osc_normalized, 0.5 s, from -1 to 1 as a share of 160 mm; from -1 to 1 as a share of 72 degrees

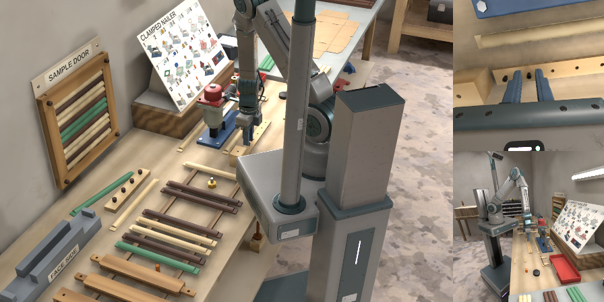R 408 92 34, 0 0 -100, 71 -71 0, 20. Base. Camera -1114 654 1179, 77 -24 -59, -31 -95 -1

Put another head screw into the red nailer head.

[0.000, 0.002, -0.019, 0.000, 0.000, 0.000, 0.99, 0.000, 0.000, 0.000]
